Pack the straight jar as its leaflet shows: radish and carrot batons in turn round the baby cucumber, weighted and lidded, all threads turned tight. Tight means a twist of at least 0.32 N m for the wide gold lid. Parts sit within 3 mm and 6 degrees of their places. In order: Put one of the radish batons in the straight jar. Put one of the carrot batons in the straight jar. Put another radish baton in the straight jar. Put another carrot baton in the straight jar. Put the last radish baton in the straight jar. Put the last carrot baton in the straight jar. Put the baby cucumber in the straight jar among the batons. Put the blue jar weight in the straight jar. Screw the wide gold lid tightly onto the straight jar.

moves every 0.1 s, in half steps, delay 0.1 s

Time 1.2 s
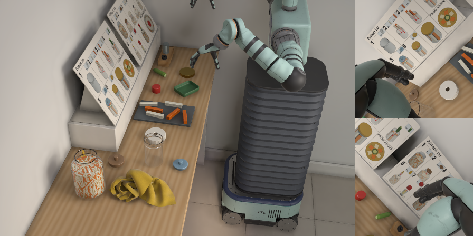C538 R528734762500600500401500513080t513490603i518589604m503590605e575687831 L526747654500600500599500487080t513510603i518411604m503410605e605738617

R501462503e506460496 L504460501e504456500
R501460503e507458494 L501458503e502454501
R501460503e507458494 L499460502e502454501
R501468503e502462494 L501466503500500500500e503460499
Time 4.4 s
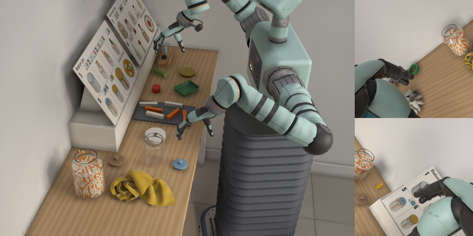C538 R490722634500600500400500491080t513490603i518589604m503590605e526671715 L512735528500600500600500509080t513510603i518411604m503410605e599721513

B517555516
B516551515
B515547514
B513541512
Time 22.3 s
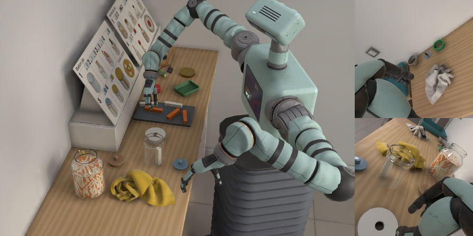C538 R472808671518598491460499408013t513521604i513558605m505537562e520716718 L515735478500600500598500518080t513510603i518411604m503410605e603721467

R497540601509486516500
R496548592508486518500
R498552580508488518500
R499546559507490515500
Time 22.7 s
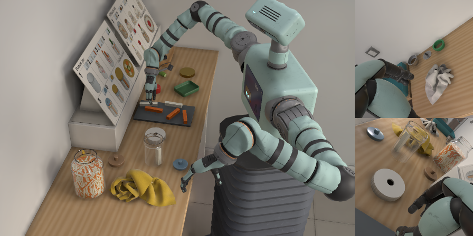C538 R471819692505600498470499405013t513521604i513558605m505537562e523723721 L515735478500600500598500518080t513510603i518411604m503410605e603721467

R501534539507492511500
R501518520504496506500
R502504507
R502498501
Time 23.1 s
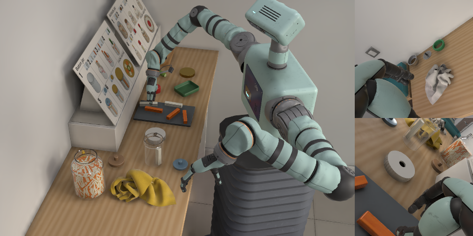C538 R470824698500600500474500403013t513521604i513558605m505537562e523727721 L514735478500600500598500518080t513510603i518411604m503410605e603721467

hold
hold
R511502500
R523510502
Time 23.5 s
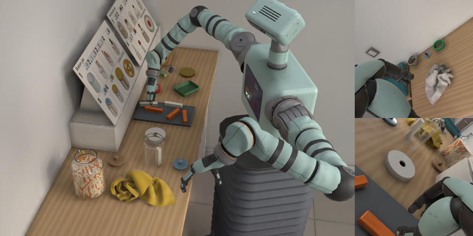C538 R471824697500600500474500403013t513521604i513558605m505537562e523727721 L514735478500600500598500518080t513510603i518411604m503410605e603721467

R533518502
R542524501
R538526501
R530526500
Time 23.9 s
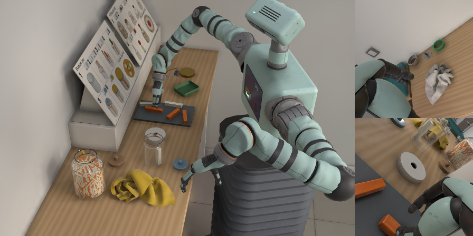C538 R479830698500600500474500404013t513521604i513558605m505537562e526728723 L515735478500600500598500518080t513510603i518411604m503410605e603721467

R517526500
R506524500
R502520501
R502514501
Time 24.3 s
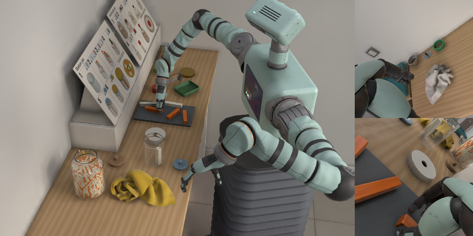C538 R481836698500600500474500403013t513521604i513558605m505537562e525733722 L515735478500600500598500518080t513510603i518411604m503410605e603721467

R500506500
hold
hold
Rt500501500
R503498499499500502500t500505500i500496500
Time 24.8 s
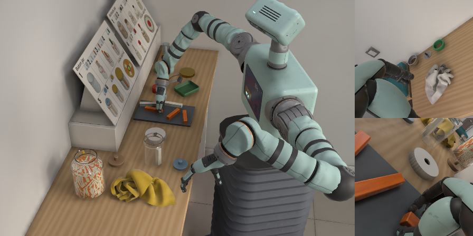C538 R481837698500600500474500404013t513521604i513558605m505537562e525734722 L515735478500600500598500518080t513510603i518411604m503410605e603721467

hold
Rt500504500i500496500
Rt500504500i500495500
Rt500504500i500495500
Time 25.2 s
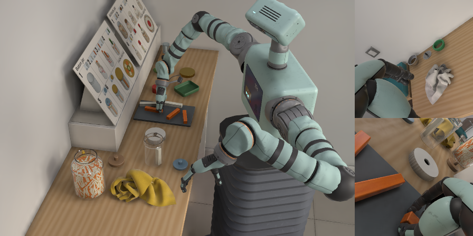C538 R481837698500600500474500404007t513526604i513554605m505537562e525734722 L515735478500600500598500518080t513510603i518411604m503410605e603721467

Rt500499500i500499500
Rt500500499i500499499m500500499
hold
Rt500504499i500497499m500500498
hold
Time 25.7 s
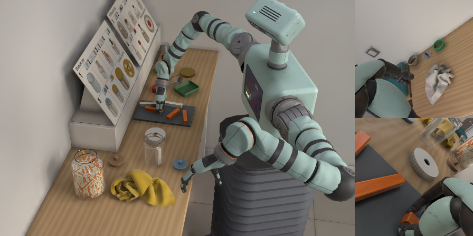C538 R481837698500600500474500404006t513526604i513553605m505537561e525734722 L515735478500600500598500518080t513510603i518411604m503410605e603721467

R502496501t500503500
hold
hold
hold
hold
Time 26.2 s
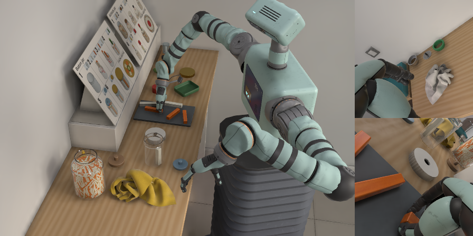C538 R481837698500600500474500404006t513526604i513553605m505537561e525734722 L515735478500600500598500518080t513510603i518411604m503410605e603721467

R499490502498500493500
R495482502496500488500
R491472501494502481500
R490466503493500474500
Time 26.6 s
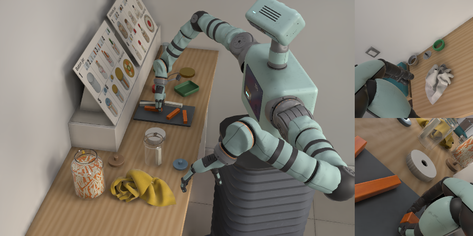C538 R480834698509600497473500404006t513526605i513553605m505537561e523733721 L515735478500600500598500518080t513510603i518411604m503410605e603721467

R488460504492500469500
R485458505491502467500
R485460505490500469500
R485460505491500471500
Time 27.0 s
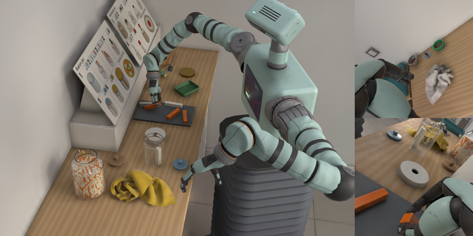C538 R477825699532594491473500404006t513526605i513553605m505537561e516733716 L514735478500600500598500518080t513510603i518411604m503410605e603721467

R484462503494500476500
R486464503496500482500
R488458504497500486500
R489450500498498489500
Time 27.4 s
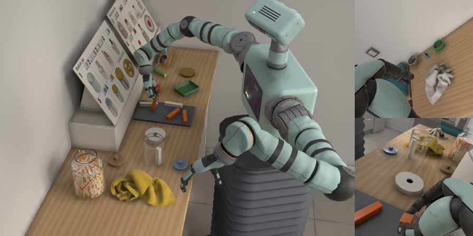C538 R474818700545589488473500404006t513526605i513553605m505537561e512735712 L514735478500600500598500518080t513510603i518411604m503410605e603721467

R493434491497494490500
R493418478498492493500e494450498
R493408461500488496500e499434497
R494406442499482497500e500438494
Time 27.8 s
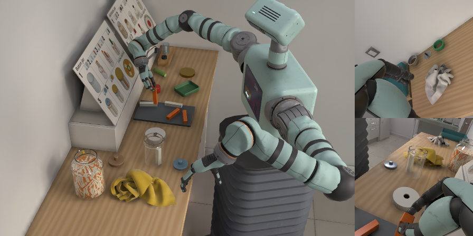C538 R472800695551585490479501402005t513526604i513552605m505537561e511724711 L515735479500600500598500518080t513510603i518411604m503410605e603721467

R492414423498480499500e496446488
R491426409498480499500i500499500e491454479
R488438400498482499500e478464468
R486450393498482499500e472472460
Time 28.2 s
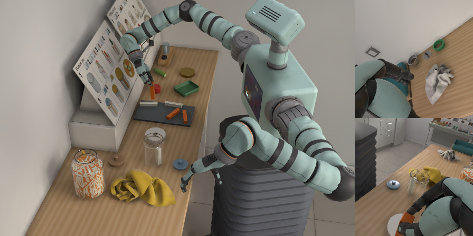C538 R470784676552585497494500400005t513527604i513553605m505537560e509713707 L515735478500600500598500518080t513510603i518411604m503410605e603721467

R487462386498482499500e466484453
R487470384500482500500
R487482384500482500500
R486490382498482499500
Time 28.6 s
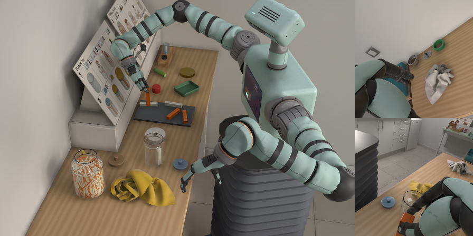C538 R466778651552585505508501400006t513526605i513553606m505537560e500710695 L514735478500600500598500518080t513510603i518411604m503410605e603721467

R486500382498480499500
R488510387499480502500
R489522398499480502500
R490530411497478501500
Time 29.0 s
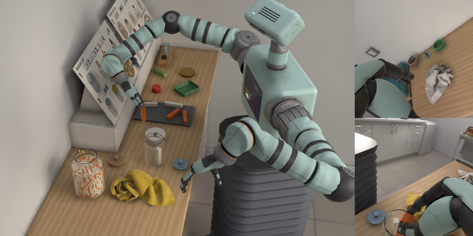C538 R463780626551585514524501403006t513526605i513553606m505537560e491716674 L514735478500600500598500518080t513510603i518411604m503410605e603721467

R493532433497480501500
R496526458499486502500
R500514483499492502500
R503504499
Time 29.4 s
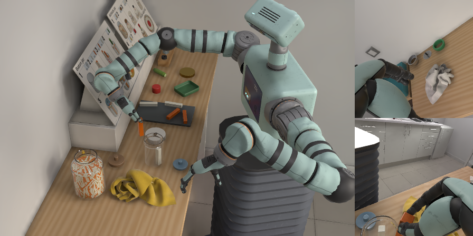C538 R462786615549585519535500406006t513526605i513553606m505537560e488723661 L514735478500600500598500518080t513510603i518411604m503410605e603721467

hold
hold
hold
hold
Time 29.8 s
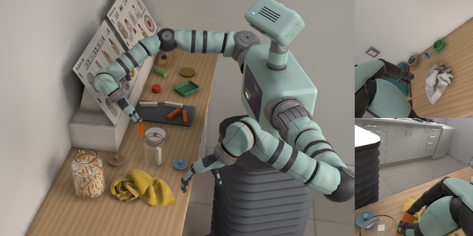C538 R462786615549585519535500407006t513526605i513553606m505537560e488723661 L515735478500600500598500518080t513510603i518411604m503410605e603721467

R501498503
R500498504
R502498505
hold
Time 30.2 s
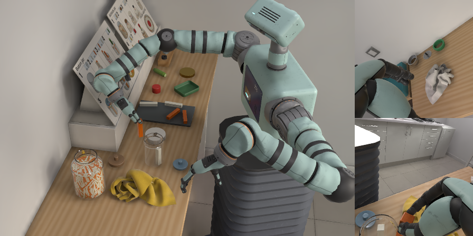C538 R462786615549585519535500406006t513526605i513553606m505537560e488723661 L515735478500600500598500518080t513510603i518411604m503410605e603721467

hold
hold
R518498504
R536500507498502499500
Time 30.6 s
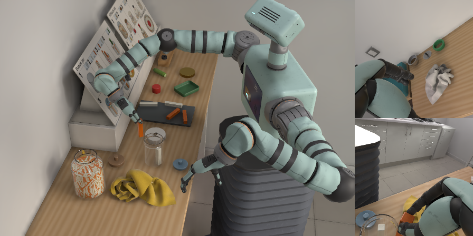C538 R463786615549585519535500406006t513526605i513553606m505537560e488722663 L514735478500600500598500518080t513510603i518411604m503410605e603721467

R551500512496502500500
R562500512494500500500
R560506511e508482541
R550516510496500500500e506492530
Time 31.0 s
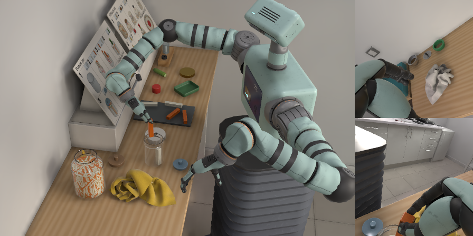C538 R475788617549586516535498406006t513526605i513553606m505537560e490717674 L515735478500600500598500518080t513510603i518411604m503410605e603721467

R533524508
R519530507
R511532504
R509530505
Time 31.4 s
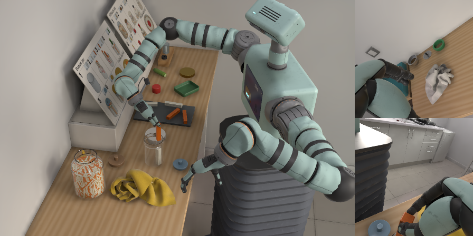C538 R480795618549586515535496406006t513526605i513553606m505537560e491720676 L515735478500600500598500518080t513510603i518411604m503410605e603721467

R505530504
R503532503
R501536503502502501500
R502540501
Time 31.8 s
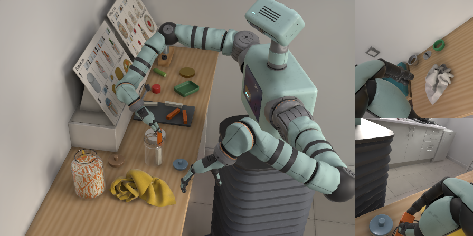C538 R480803618549586515534497406006t513526605i513553606m505537560e490725675 L515735478500600500598500518080t513510603i518411604m503410605e603721467

R502542501
R502544501501500503500
R501540503
R501536503
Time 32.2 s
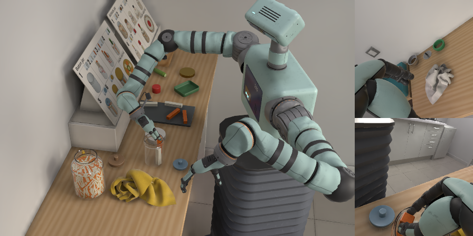C538 R480812618549586516534498406006t513526605i513553606m505537560e490732672 L515735478500600500598500518080t513510603i518411604m503410605e603721467

R501530503
R501520503
R503508503
hold
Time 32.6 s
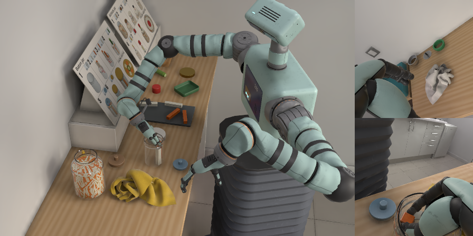C538 R480818618549586516534498406006t513526605i513553606m505537560e490736671 L515735478500600500598500518080t513510603i518411604m503410605e603721467

R502498501
hold
hold
R499496502
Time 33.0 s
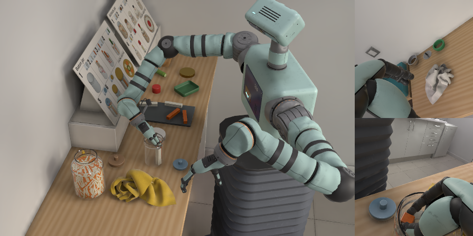C538 R480818618549586516534498406006t513526605i513553606m505537560e490736671 L515735478500600500598500518080t513510603i518411604m503410605e603721467

hold
Rt500501500i500499500
Rt500499500i500501500
Rt500498500i500501500
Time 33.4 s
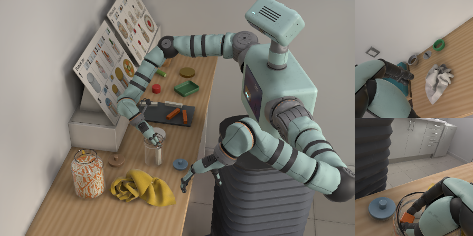C538 R480818618548586516534498406007t512526605i513554606m505537560e490736671 L515735478500600500598500518080t513510603i518411604m503410605e603721467

R501498503i500502500
hold
Ri500501500
hold
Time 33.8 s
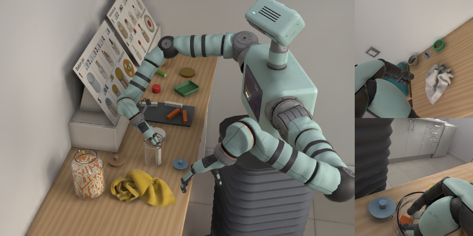C538 R480818618548586516534498406008t512525605i513555606m505537560e490736671 L515735478500600500598500518080t513510603i518411604m503410605e603721467

Rt500499500
hold
hold
R501490503
R499480502
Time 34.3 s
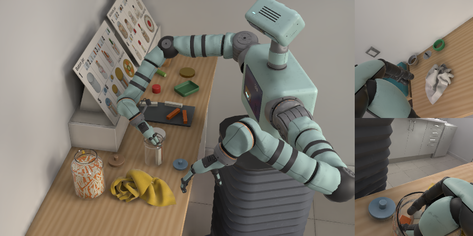C538 R480817618548586516534498406009t512524604i513555606m505537560e490736671 L515735478500600500598500518080t513510603i518411604m503410605e603721467

R497464501
R495450502m500500501
R496442511499502502500
R500442530498508506500t501498500i500502500
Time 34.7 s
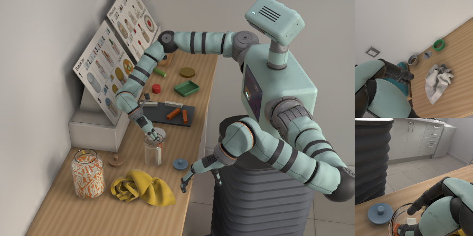C538 R478808619548587515533498406009t512524605i513555606m505537561e490729674 L515735478500600500598500518080t513510603i518411604m503410605e603721467

R508456558496514511500t501497500i500503500m500500501
R514472584496518516500t500497500
R519488605496520518500
R525498618498520518500e563470600
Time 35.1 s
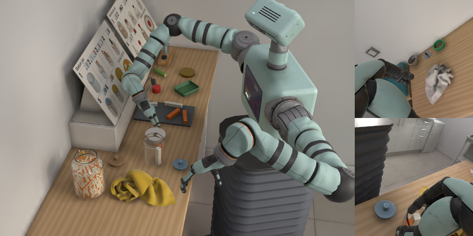C538 R480802635539592507521499402013t513521605i513558606m505537562e498719694 L515735478500600500598500518080t513510603i518411604m503410605e603721467

R525504622498520516500e570476592
R524508620499518515500
R525512618499518515500
R525516618501518515500
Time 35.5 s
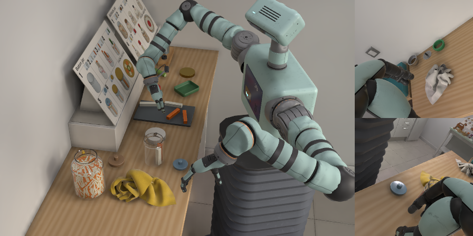C538 R485804662527596500506499400014t513521605i513558606m505537562e515715714 L515735478500600500598500518080t513510603i518411604m503410605e603721467

R525522618503516516500
R525526616503518516500
R524534613503518516500
R524542609503518516500
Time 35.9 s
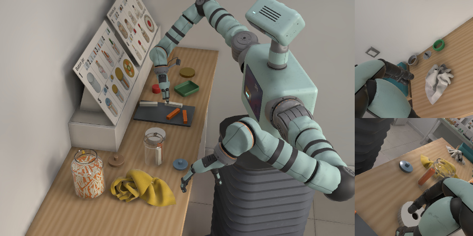C538 R489809685516599498493499400014t513521605i513558606m505537562e528715722 L515735478500600500598500518080t513510603i518411604m503410605e603721467

R520548595505520517500
R519550582505518517500
R514542561503514514500
R511532540503510510500
